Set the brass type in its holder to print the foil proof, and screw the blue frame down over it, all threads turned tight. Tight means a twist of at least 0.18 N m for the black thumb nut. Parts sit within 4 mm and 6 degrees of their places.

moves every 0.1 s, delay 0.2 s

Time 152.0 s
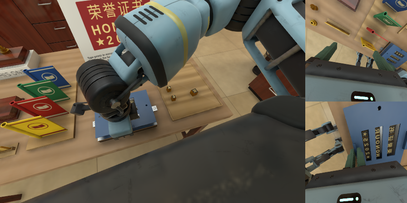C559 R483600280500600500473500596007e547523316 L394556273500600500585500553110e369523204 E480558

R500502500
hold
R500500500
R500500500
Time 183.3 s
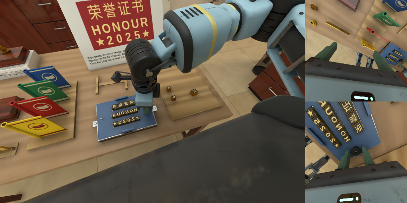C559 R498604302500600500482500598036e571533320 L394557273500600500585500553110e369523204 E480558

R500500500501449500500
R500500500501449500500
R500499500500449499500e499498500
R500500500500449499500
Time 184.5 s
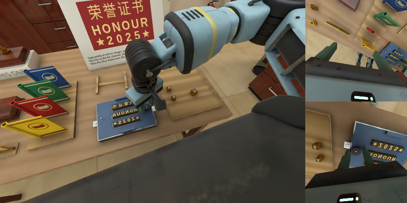C559 R498604302500600500449500414036e572535321 L394557273500600500585500553110e369523204 E480558

hold
hold
R500500500500500500480
hold
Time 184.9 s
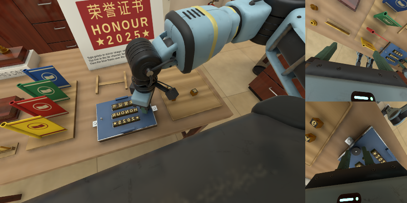C559 R498604302499600500472500404036e572534321 L394556273500600500585500553110e369523204 E480558

hold
hold
R500500500500504500500
R500500500500522500500
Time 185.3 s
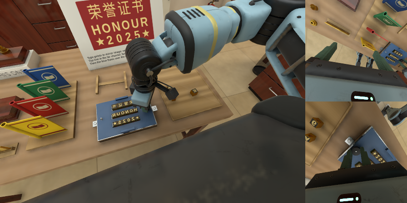C559 R498604302499600500473500404025e572534321 L394556273500600500585500553110e369523204 E480558

R500500500500541500500
R500500500500549500500e500498500
R500500500500550500500
R500500500500551500500e500497500
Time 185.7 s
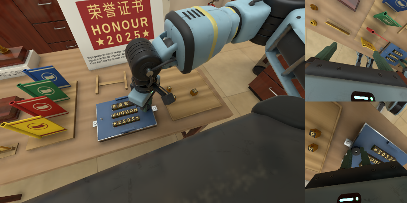C559 R498604302500600500436500424025e571534321 L394556273500600500585500553110e369523204 E480558

R500500500500551500500
R500500500500551501500
R500500500500551501500e501498500
R500500500499551501500
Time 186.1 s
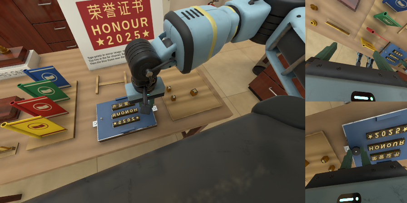C559 R498604302500600500400500490025e571534321 L394556273500600500585500553110e369523204 E480558

R500500500499550501500e500496500
R500500500500550501500
R500500500500551500500
R500500500500551500500
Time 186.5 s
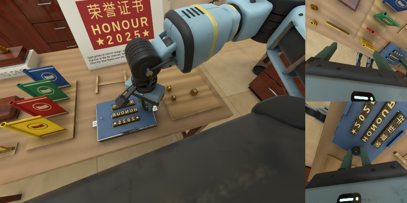C559 R498604302500600500422500563025e571532320 L394556273500600500585500553110e369523204 E480558

R500500500500551500500e500497500
R500500500500551501500
R500500500500551501500
R500500500500551500500e499496499
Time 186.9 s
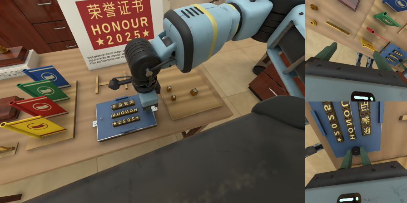C559 R498604302500600500489500599025e571532320 L394556273500600500585500553110e369523204 E480558

R500500500500551500500
R500500500500551500500
R501500500500550501500e499497499
R500500500500550501500
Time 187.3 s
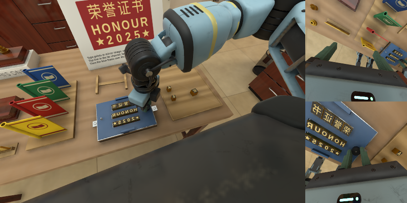C559 R498604302500600500569500572025e570530320 L394556273500600500585500553110e369523204 E480558

R500500500499551501500
R500500500499551501500e499496499
R500500500499551500500
R500500500500551500500
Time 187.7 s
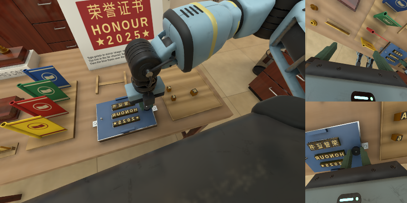C559 R498604302500600500599500513025e570529320 L394556273500600500585500553110e369523204 E480558

R500500500500551501500
R500500500500551501500e500495499
R500500500500547501500
R500500500500529500500
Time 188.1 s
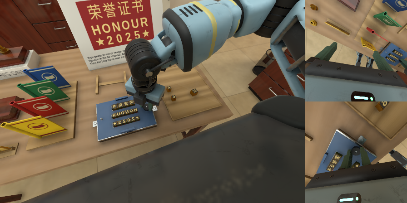C559 R498604302500600500580500440025e570528320 L394556273500600500585500553110e369523204 E480558

R500499500500510500500
R500499500500502500500
hold
hold
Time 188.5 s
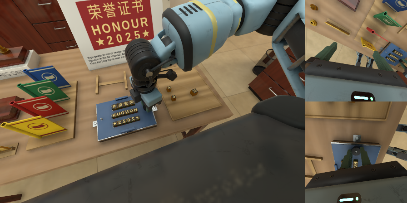C559 R498604302500600500554500416025e570527320 L394556273500600500585500553110e369523204 E480558

R500499500500500500511
hold
hold
hold
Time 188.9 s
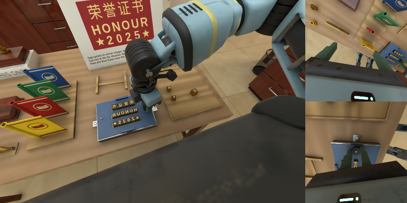C559 R498604302500600500554500416036e570527320 L394556273500600500585500553110e369523204 E480558

R500501500500496500500
R500501500500477500500
R500500500500457500500
R501500500500448500500e500503500
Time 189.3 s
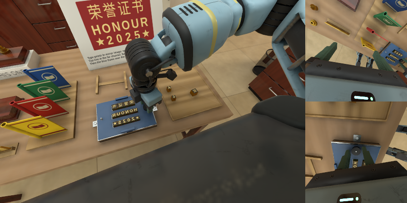C559 R498604302500600500572500431036e570528320 L394556273500600500585500553110e369523204 E480558

R500500500501447500500
R500500500501447500500
R500500500500447499500e499501500
R500500500500446499500
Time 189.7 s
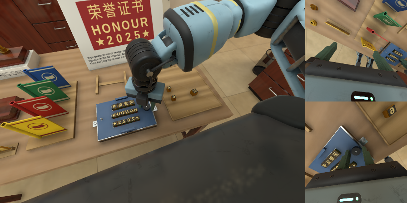C559 R498604302500600500600500495036e571530320 L394556273500600500585500553110e369523204 E480558

R500500500500446500500
R500499500500447500500e500501500
R500500500500447500500
R500500500500446500500
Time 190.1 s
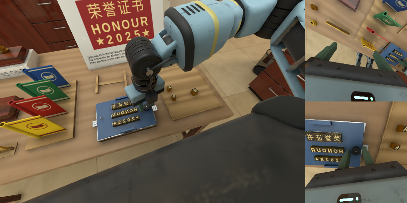C559 R499603302500600500572500569036e571530320 L394556273500600500585500553110e369523204 E480558

R500501500501446500500
R500500500501447500500e499501500
R500500500500447499500
R500500500500447499500
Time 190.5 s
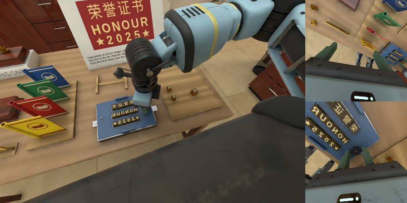C559 R499604302500600500499500600036e571532320 L394556273500600500585500553110e369523204 E480558

R500501500500446500500e500501500
R500500500500446500500
R500499500500447500500
R500500500500447500500
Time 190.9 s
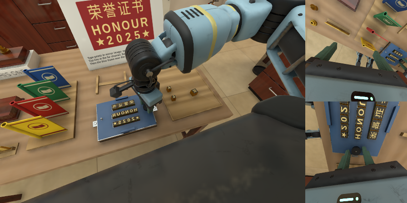C559 R498604302500600500420500560036e571532320 L394557273500600500585500553110e369523204 E480558

R500500500501447500500e500500500
R500500500501447499500
R500500500500450499500
R500500500500469500500
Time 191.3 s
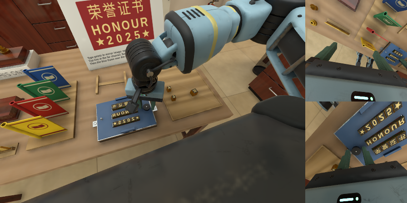C559 R498604302500600501401500483036e571533321 L394556273500600500585500553110e369523204 E480558

R500500500500489500500
hold
R500500500500501500480
R500500500500501500500
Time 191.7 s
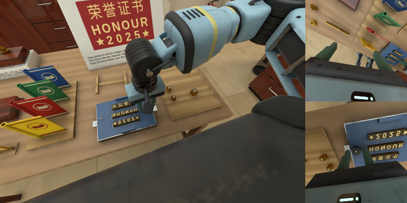C559 R498604302500600500406500465036e571534321 L394556273500600500585500553110e369523204 E480558

hold
hold
R500500500500504500500
R500500500500522500500e500497500
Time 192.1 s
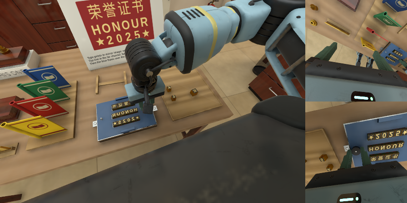C559 R498604302500600500406500466026e571534321 L394556273500600500585500553110e369523204 E480558

R500500500500542500500
R500500500500551500500e500498500
R500500500500553501500
R500500500500553501500e500495500
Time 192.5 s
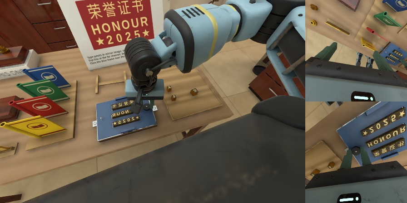C559 R498604302500600500402500518026e571533320 L394556273500600500585500553110e369523204 E480558

R500500500500553501500
R500500500500553501500
R500500500500553501500e501498500
R500500500500553501500
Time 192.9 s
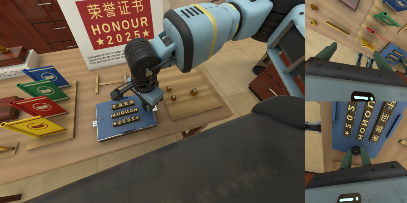C559 R498604302500600500446500584026e571532320 L394556273500600500585500553110e369523204 E480558

R500500500500553500500
R500500500500553500500e498496499
R500500500500553500500
R500500500500554501500
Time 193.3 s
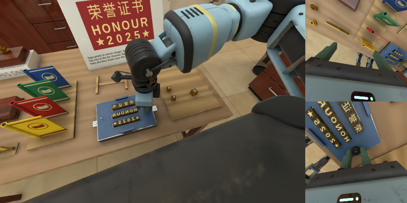C559 R498604302500600500523500597026e571531320 L394556273500600500585500553110e369523204 E480558

R500500500500554501500e499497499
R500500500500553500500
R500500500499549500500
R500500500500531500500
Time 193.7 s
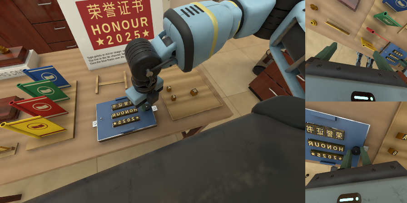C559 R498603302500600500587500550026e570529320 L394556273500600500585500553110e369523204 E480558

hold
R500500500500503500500
hold
R500500500500501500514
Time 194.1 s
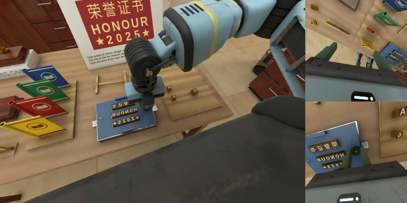C559 R498603302500600500597500525026e570529320 L394556273500600500585500553110e369523204 E480558

hold
hold
hold
R500499500
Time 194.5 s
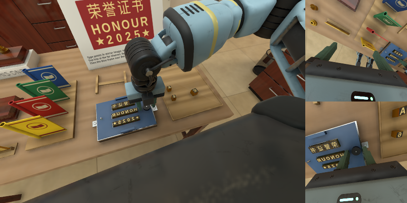C559 R498603302500600500597500525040e570529320 L394556273500600500585500553110e369523204 E480558

R500492500
R501485500500500500540
R503481500500500500540
R507480501500501500540e510487497
R518482504500502500540e522488496
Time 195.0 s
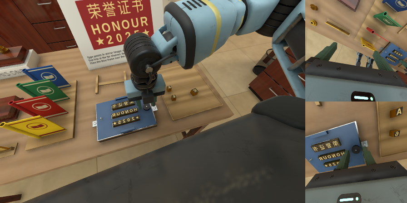C559 R499598302500600500597500525055e572527319 L394556273500600500585500553110e369523204 E480558

R531484506500503500540e536491494
R544483509500504500527e549495490
R551481510500504500500e557497485
R554480510500504500500e559498479
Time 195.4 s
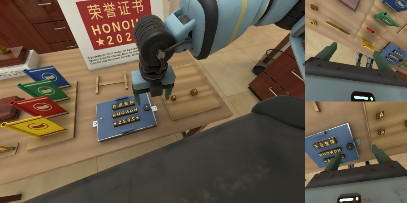C559 R509592304500600501598500521105e587523316 L394556273500600500585500553110e369523204 E480558

R555480511500505499500e558499474
R555480511499505499500
R554480510499505499500
R555480511500505499500
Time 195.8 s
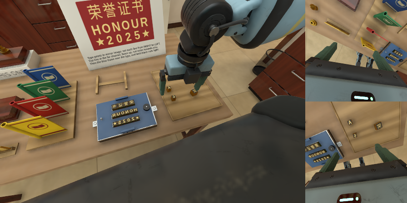C559 R536582309499600500599501513110e613524305 L394556273500600500585500553110e369523204 E480558

R555480511500505499500
R552481510500505499500
R546483509500504499500
R534488507500503499500
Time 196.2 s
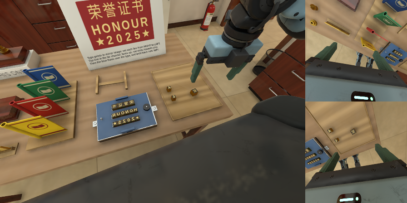C559 R556574313499600500600501507110e631530290 L394556273500600500585500553110e369523204 E480558

R521492505
R510496503
hold
R500500500500501500500
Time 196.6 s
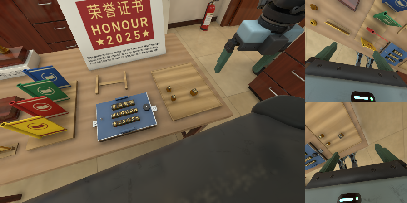C559 R569569315500600500600500503110e637534284 L394556273500600500585500553110e369523204 E480558

R500500500
hold
B500503499
B499507498
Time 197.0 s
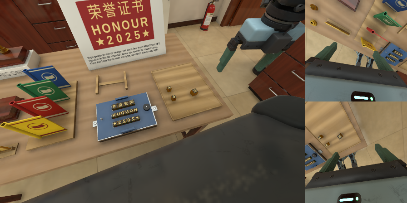C559 R570569315500600500600500503110e637534284 L394556273500600500585500553110e369523204 E480558

B498512498
B498518497
B498522496
B498526495
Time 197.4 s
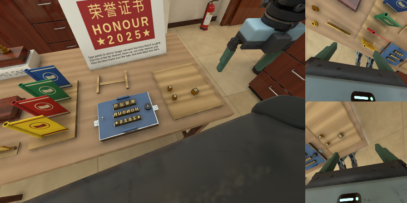C559 R570569316500600500600500503110e636534283 L394556273500600500585500553110e368523204 E480558

B497529494
B497532494
B497534494
B496535493
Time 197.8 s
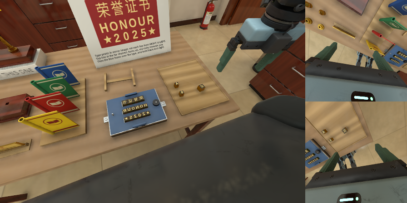C559 R570569315500600500600500503110e635534282 L394556273500600500585500553110e367523203 E480558

B496536493
B497536493
B497535493
B497533493
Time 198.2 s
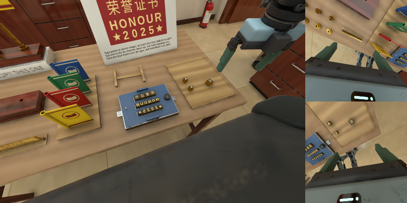C559 R570569316500600500600500503110e637534284 L394556273500600500585500553110e369523204 E480558

B497531494
B497528495
B497525495
B498521496
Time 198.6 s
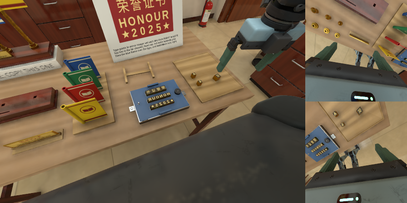C559 R570569316500600500600500503110e636534283 L394556273500600500585500553110e368523204 E480558

B498517497
B499512498
B499506498
hold
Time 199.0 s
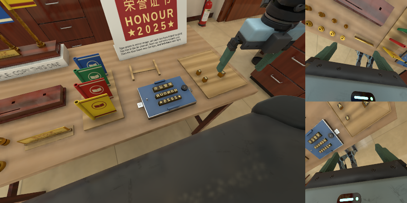C559 R570569315500600500600500503110e637534283 L394556273500600500585500553110e369523204 E480558

hold
hold
hold
hold
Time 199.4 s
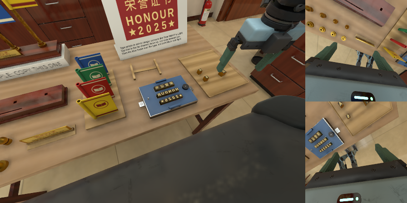C559 R570569316500600500600500503110e637534284 L394556273500600500585500553110e369523204 E480558

hold
hold
E506499
E526494
E558487
